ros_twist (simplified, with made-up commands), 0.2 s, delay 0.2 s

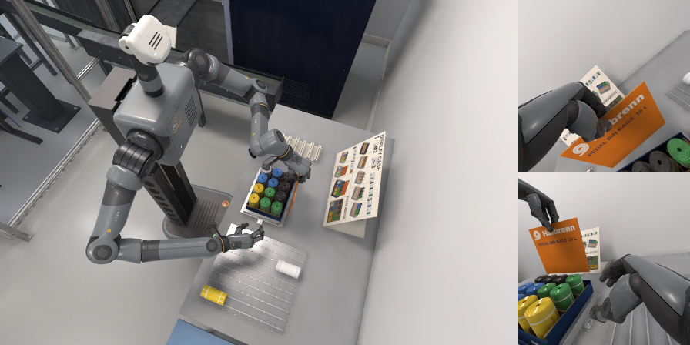R 437 -203 107, 25 78 -57, 96 -12 26, 51, tips 17 13 124, 27 80 125, 6 80 124, -13 40 67. L 574 -11 272, 13 2 -99, -98 12 -13, 0, tips 17 -38 122, 24 -52 124, 6 -50 124, -14 -42 56. Base. Camera 535 -560 1275, -11 47 -88, 97 26 2

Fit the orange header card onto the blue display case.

right_twist: {linear: {x: 0.000, y: 0.000, z: 0.000}, angular: {x: 0.00, y: 0.00, z: 0.00}}
right_gripper: {position: 0.050}
right_thumb: {thumb_x: 0.000, thumb_y: 0.000, thumb_z: 0.000}
right_index: {index_x: 0.000, index_y: 0.000, index_z: 0.000}
right_middle: {middle_x: 0.000, middle_y: 0.000, middle_z: 0.000}
right_ring: {ring_x: 0.000, ring_y: 0.000, ring_z: 0.000}
left_twist: {linear: {x: -0.031, y: 0.004, z: -0.016}, angular: {x: 0.00, y: 0.00, z: -0.02}}
left_gripper: {position: 0.000}
left_thumb: {thumb_x: 0.000, thumb_y: 0.000, thumb_z: 0.000}
left_index: {index_x: 0.000, index_y: 0.000, index_z: 0.000}
left_middle: {middle_x: 0.000, middle_y: 0.000, middle_z: 0.000}
left_ring: {ring_x: 0.000, ring_y: 0.000, ring_z: 0.000}
cmd_vel: {linear: {x: 0.000, y: 0.000}, angular: {z: 0.00}}
